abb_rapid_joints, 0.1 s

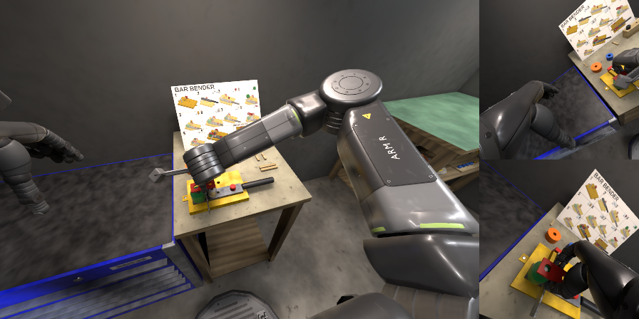R joints 110 19 -111 115 -122 75 -76, 456 -14 94, 4 0 -100, 100 0 4, 31, tips 14 18 124, 23 64 126, 6 65 125, -10 43 56, -22 42 51. L joints 98 56 -49 130 85 -111 67, 363 220 301, 0 -1 -100, -100 0 0, 96, tips 15 13 123, 21 -106 124, 4 -106 125, -12 -107 121, -28 -103 103. Torso joints 283. Base. Head -17 40. Camera 97 -24 519, 70 -23 -68, -29 -96 2
T_ROB_R: MoveAbsJ [110.1,19.4,-111.5,114.9,-121.9,74.6,-76.1], vmax, fine, tool0;
T_ROB_R: g_MoveTo 31.4;
T_ROB_R: Set_thumb [14.5,18.0,124.3];
T_ROB_R: Set_index [23.2,64.3,125.6];
T_ROB_R: Set_middle [6.3,64.5,125.1];
T_ROB_R: Set_ring [-9.7,43.0,55.8];
T_ROB_R: Set_little [-22.1,41.7,50.7];
T_ROB_L: MoveAbsJ [97.8,56.1,-49.1,130.1,84.9,-110.8,67.0], vmax, fine, tool0;
T_ROB_L: g_MoveTo 96.0;
T_ROB_L: Set_thumb [14.6,12.6,122.7];
T_ROB_L: Set_index [20.9,-105.5,124.2];
T_ROB_L: Set_middle [3.7,-105.8,124.8];
T_ROB_L: Set_ring [-12.4,-106.8,121.2];
T_ROB_L: Set_little [-27.7,-103.2,102.9];
Set_torso [283.2];
Set_base [0.0,0.0,0.0];
Set_head [-17.2,40.1];

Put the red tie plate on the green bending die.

T_ROB_R: MoveAbsJ [109.8,19.4,-111.6,114.9,-122.2,74.6,-76.0], vmax, fine, tool0;
T_ROB_R: g_MoveTo 16.9;
T_ROB_R: Set_thumb [15.0,31.0,122.3];
T_ROB_R: Set_index [22.3,57.7,123.9];
T_ROB_R: Set_middle [6.0,58.6,123.0];
T_ROB_R: Set_ring [-9.8,43.2,55.8];
T_ROB_R: Set_little [-21.8,41.7,50.6];
T_ROB_L: Set_thumb [14.7,12.6,122.7];
T_ROB_L: Set_index [20.9,-105.7,124.1];
T_ROB_L: Set_middle [3.7,-105.9,124.8];
T_ROB_L: Set_ring [-12.4,-106.1,121.6];
T_ROB_L: Set_little [-28.0,-104.4,101.9];
